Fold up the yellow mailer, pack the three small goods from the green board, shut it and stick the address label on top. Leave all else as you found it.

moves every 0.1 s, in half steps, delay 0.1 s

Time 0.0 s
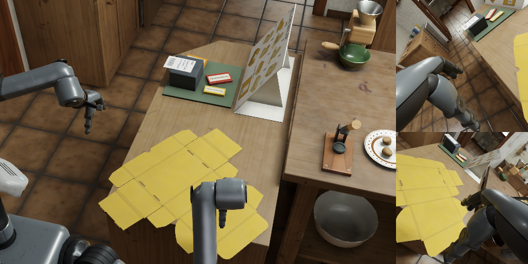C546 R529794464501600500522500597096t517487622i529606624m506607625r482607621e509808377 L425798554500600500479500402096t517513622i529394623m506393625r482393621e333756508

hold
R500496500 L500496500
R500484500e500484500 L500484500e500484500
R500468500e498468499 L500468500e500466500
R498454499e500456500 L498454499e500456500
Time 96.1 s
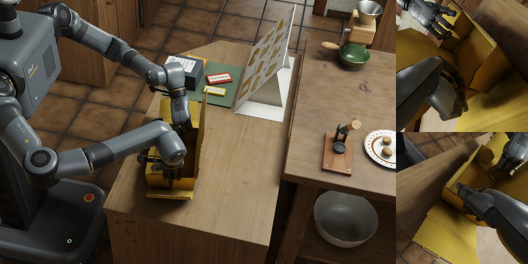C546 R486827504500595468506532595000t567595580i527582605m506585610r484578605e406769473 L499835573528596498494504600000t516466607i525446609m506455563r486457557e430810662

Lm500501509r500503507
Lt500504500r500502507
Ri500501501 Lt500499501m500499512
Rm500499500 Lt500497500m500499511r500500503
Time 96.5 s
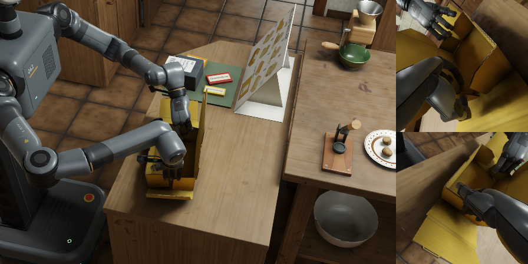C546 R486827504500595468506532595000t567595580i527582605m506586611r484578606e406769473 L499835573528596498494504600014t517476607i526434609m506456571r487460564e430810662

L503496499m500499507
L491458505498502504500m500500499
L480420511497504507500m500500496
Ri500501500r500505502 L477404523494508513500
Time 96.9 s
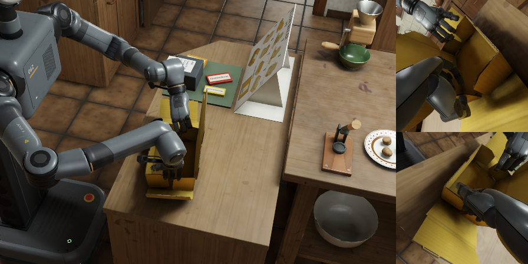C546 R486827504500595468506532595000t567595580i527581605m506585611r484578605e405769473 L498832573527596497495504600012t517473607i526434609m506456579r487460566e431809663

L479404534489512519500
L479406543487514525500
Rm500499500r500506502 L480414541490514524500
L489446526493510517500
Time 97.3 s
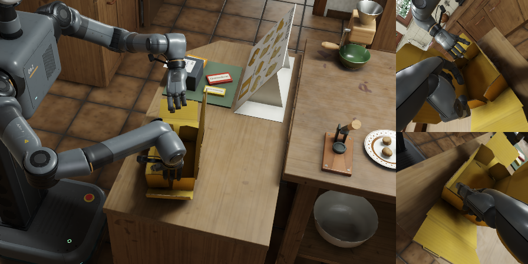C546 R486827504500595468506532595000t567595580i527581605m506585611r484578605e405769473 L492808581512598487502512599011t517473607i526434609m506456576r487460567e434803667

hold
L504500500501500503500
hold
hold
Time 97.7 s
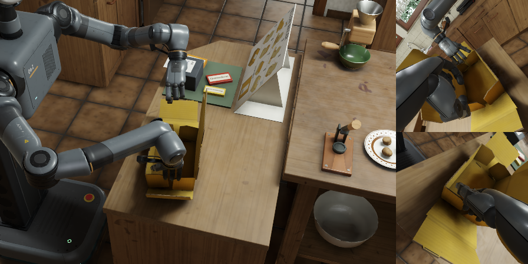C546 R486827504500595468506532595000t567595580i527581605m506585611r484578605e405769473 L490804583507599485504514599011t517473607i526434609m506456576r487460567e435801668

Rm500498500
Lt500503504i500495505m500500503r500500501
Lt499513513i501483514m500498520r500501513
Rr499507502 Lt500524516i502469515m500477541r500487540
Lt500534510i503470508m500445543r497456552
Lt501526502i502479499m500447526r495440538
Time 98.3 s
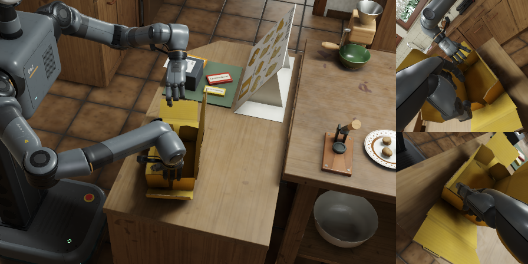C546 R486827504500595468506532595000t567595580i527581605m506585611r484578605e405769473 L490804583507599486504514599036t516486620i527415624m506452599r487461585e435801668

Lm500463507r496452513
Rm500501500 Lt500505499m500483500r498473499
Rr500504502 Lm500492499r499487498
hold
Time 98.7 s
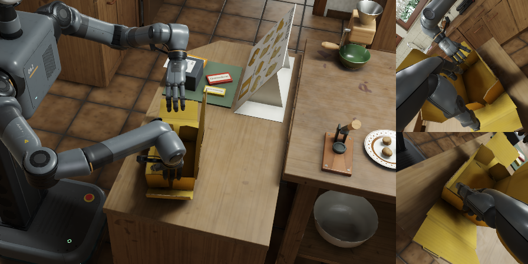C546 R486827504500595468506532595000t567595580i527581605m506584611r484580605e405769473 L490804583507599486504514599096t517512622i529394623m506396625r483399622e435801668

Ri500502501 Lt500501500
Rr500503503
hold
hold
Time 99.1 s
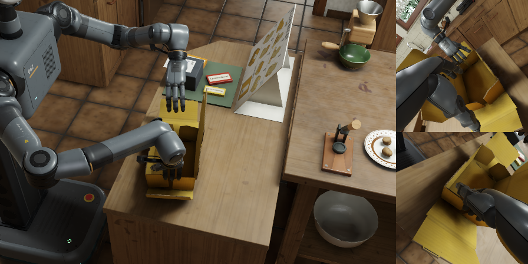C546 R486827504500595468506532595000t567595580i527581605m506584611r484579606e405769473 L490804584507599485504514599096t517513622i529394623m506393624r482393621e435801669

hold
Ri500501501 L509514541490502502500t500495501i499507501m500503500r500503500
L514526584479506504500t500490502i499513502m500509500r501509500e449528539
Rm500501500 L516530605473506506500t500485502i499515501m500512500r501512500e442530538
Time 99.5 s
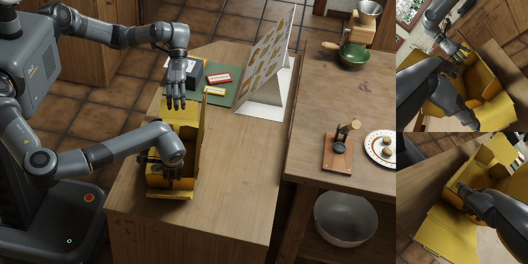C546 R486827504501595468506532595000t567595580i527581605m506584611r484579606e405768473 L490804586506598483505517598096t517512622i529396624m506394624r482394621e433802670

L516532605473506506500i499513500m500512500r501511500
Rr500504502 L515544596478506506500t500493500i499511500m500512500r501512500
L515560582481504505500i500505500m500512500r501512500
L512580558489502504500i500505500m500511500r501511500
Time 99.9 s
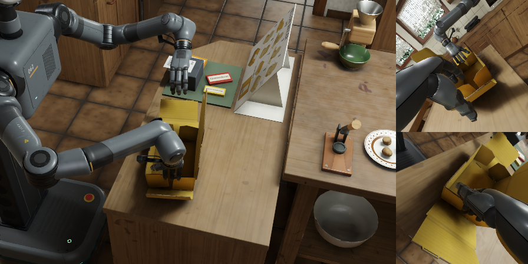C546 R486827504500595468506532595000t567595580i527581605m506584611r484579606e405769473 L492813610501593462509538592066t517496626i527415625m506411624r484411621e421808678

Ri500501500 L508586527t500498498i500504500m500505500r500505500
L502548486t500492499m500503500r500503500
L500498450504500500500t500496500i500503500m500502500
L499474436506500501500t500484499i499510499m500507499
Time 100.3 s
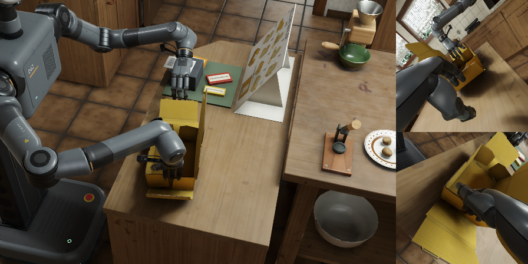C546 R486827504500595468506532595000t567595580i527581605m506585611r484579606e405769473 L493825613500591459509541591056t517492623i527420625m506419624r484419621e416811677

L497472440506500501500t500496500i500501500m500500501r500501500
L498474443506500501500t500489499i500503499m500501500
L498474443506500501500t500503500i500495500m500496501
L499480441504500500500m500496500
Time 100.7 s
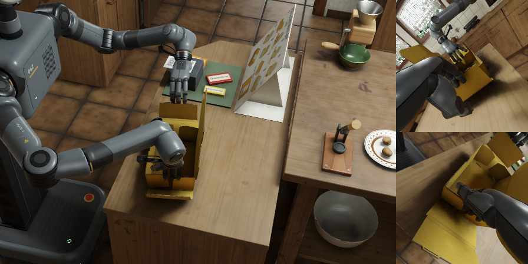C546 R486827504500595468506532595000t567595580i527581605m506585611r484579606e405769473 L492818601500593463509536593042t517482623i526424624m506423624r484420621e421810674

L498488438504500500500m500495501
Rr500503502 L499492436506500501500
L499494436507500499500
L499502436505500498500
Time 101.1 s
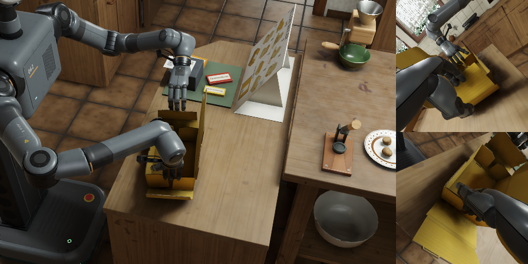C546 R486827504500595468506532595000t567595580i527581604m506584611r484579606e405769473 L491815588500595467509532594050t517486623i527421624m506418625r484420621e426809670

L498510438504500500500
Rm500501500 L499514436506500501500m500500499
Ri500501501 L500514439506500501500m500501499
L504520456509500499500
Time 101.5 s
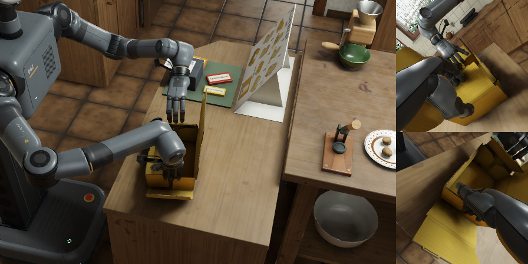C546 R486827504500595468506532595000t567595580i527581604m506584611r484579606e405769473 L490816575501596472509528596050t517486623i526421624m506418624r484420621e430809663

L508526475512500498500m500501500
L511536485513498499500
Ri500502501 L513542490513498499500i500498500
L514542493512500498500
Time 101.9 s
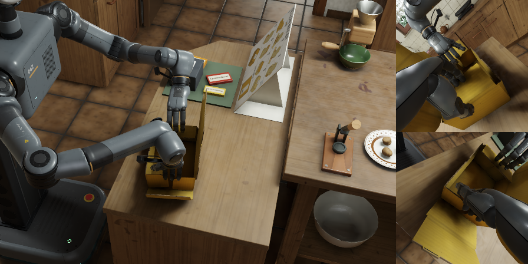C546 R486827504500595468506532595000t567595580i527581605m506584611r484579606e405769473 L491822570502598480508520598050t517487623i527420624m506419624r484420621e434808659

L513536495509500499500i500499500
L510524498i500500501
L507510499503500499500m500500501
L504506500i500501500
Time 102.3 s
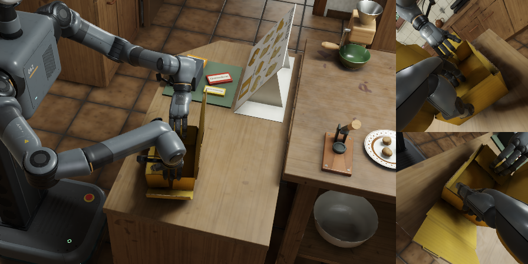C546 R486827504500595468506532595000t567595580i527581605m506584611r484579606e405769473 L492828569502599485509515599051t517487623i527419625m506420624r484420621e435808658

Rm500502500r500503501
Lm500501500
hold
hold
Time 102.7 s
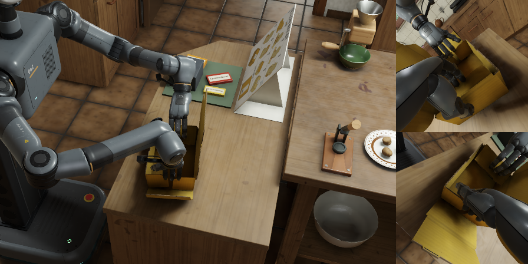C546 R486827504500595468506532595000t567595580i527581605m506585611r484579605e405769473 L493828570503599485509514599050t517487623i527420625m506420625r484420621e434808658

Rr500502502 L505510498504500500500t500497500i500503500r500503500
L510516498509498499500t500495500i500505500r500505500
L512520498511498500500i500501500r500505500
Rm500501501 L514520502511500500500t500496500i500499500r500505500
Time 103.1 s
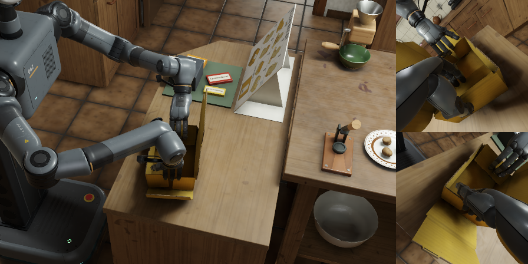C546 R486827504500595468506532595000t567595580i527581605m506585611r484579605e405769473 L493830570503599489508510599045t517483623i526423625m506420625r485423621e435807657

L515520504t500496500i500498500r500505500
L515518506504500500500r500505500
L515518506506500501500t500497500r500501500
Rm500501500r500502503 L517514507506498501500t500497500
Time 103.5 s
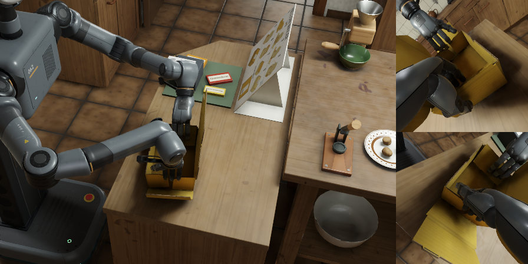C546 R486827504500595468506532595000t567595580i527581605m506585611r484579605e405769473 L495833571503600494509506599042t517479623i527420625m506420625r485427621e436806656

L512512507504498500500t500497500
L510510507504500500500t500497500
L509508504506500501500t500497500
Ri500501500 Lr500501500
